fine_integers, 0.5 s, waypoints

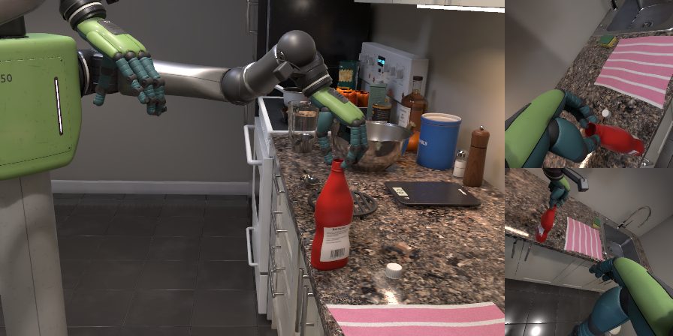R 494 0 341, 0 0 -100, 93 37 0, 96, tips 15 -12 123, 21 106 124, 4 106 125, -13 107 122, -28 104 102. L 706 315 224, 0 0 -100, -96 -28 0, 16, tips 15 -31 124, 24 -62 125, 6 -62 125, -10 -43 56, -22 -42 51. Camera 1197 -466 510, -64 70 -32, 73 68 3
49421,-15,34137,-17608,-26005,-8,9600,1492,-1201,12307,2112,10563,12425,394,10631,12533,-1256,10666,12163,-2816,10434,10224,70647,31453,22392,-25116,18861,74,1617,1542,-3069,12358,2377,-6179,12495,560,-6193,12490,-1004,-4333,5572,-2192,-4177,5093

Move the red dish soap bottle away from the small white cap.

49418,-13,34141,-17605,-26008,-11,9600,1492,-1200,12307,2112,10562,12425,393,10631,12533,-1256,10666,12164,-2816,10434,10224,70647,31448,22379,-25118,18869,89,2171,1522,-2767,12407,2393,-6528,12533,562,-6500,12510,-1017,-4362,5557,-2139,-4133,5127
